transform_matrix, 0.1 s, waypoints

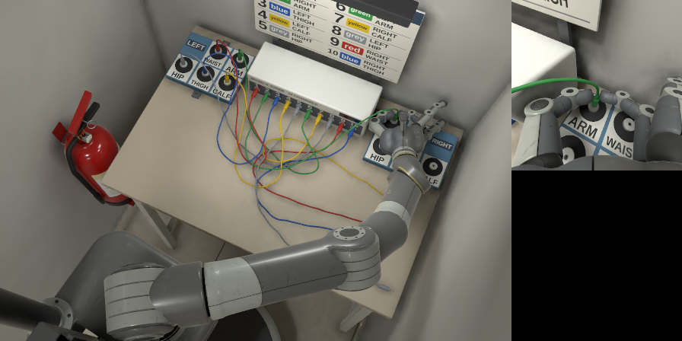R 851 -198 62, 80 41 -44, 50 -86 9, 8, tips 0 -17 158, 30 119 162, 0 14 161, -30 125 157. Base. Camera 61 -271 1470, 29 21 -93, 52 -85 -3
matrix: 0.339 0.495 0.800 0.851 0.288 -0.864 0.413 -0.198 0.896 0.090 -0.436 0.062; gripper: 0.008; thumb: 0.000 -0.017 0.158; index: 0.030 0.119 0.162; middle: 0.000 0.014 0.161; ring: -0.030 0.125 0.157
base: 0.000 0.000 0.000

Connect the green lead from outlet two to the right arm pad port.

matrix: 0.339 0.495 0.800 0.850 0.286 -0.865 0.413 -0.198 0.896 0.088 -0.435 0.061; gripper: 0.000; thumb: 0.000 -0.007 0.150; middle: 0.000 -0.005 0.148; ring: -0.030 0.119 0.162
